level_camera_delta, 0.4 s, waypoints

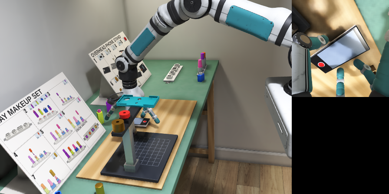R -111 638 1190, 1 100 2, 31 -2 95, 70, tips 0 -51 147, 112 -36 129, 23 32 146, -22 31 147, -111 -36 129. Base. Camera 670, -4 42 91, 100 10 0

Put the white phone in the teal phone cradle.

R500502500500500500495t500506500i500500500m498498501r502498501l500500500 B500500500
